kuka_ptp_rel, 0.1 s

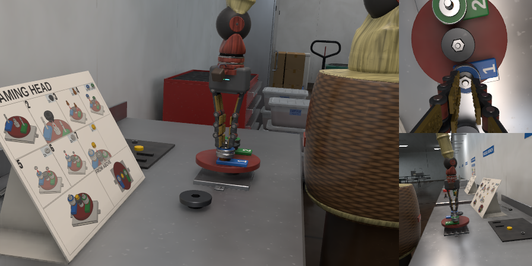R joints -18 12 44 112 -1 12 119, 398 121 116, 0 0 -100, -99 17 0, 16. Torso joints 410. Camera 264 1150 373, 19 -95 -23, -98 -20 5

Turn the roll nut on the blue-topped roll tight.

GRIP(25.7)
